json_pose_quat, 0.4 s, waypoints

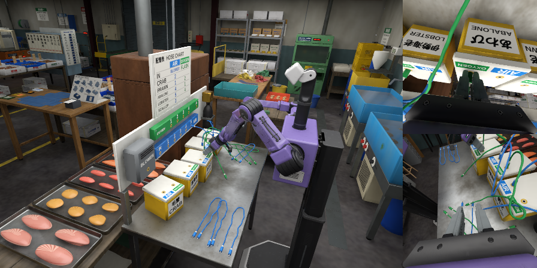R 427 -386 228, 7 76 -64, 100 -9 0, 28. L 557 -19 164, 66 -1 -75, 1 100 0, 12. Base. Camera 103 1255 929, 32 -84 -43, -93 -37 3
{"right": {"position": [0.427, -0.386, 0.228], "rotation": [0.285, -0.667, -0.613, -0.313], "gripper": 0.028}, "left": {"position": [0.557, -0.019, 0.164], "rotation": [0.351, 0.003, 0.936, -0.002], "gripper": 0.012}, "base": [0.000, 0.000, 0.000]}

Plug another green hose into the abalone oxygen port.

{"left": {"position": [0.556, -0.019, 0.166], "gripper": 0.028}}
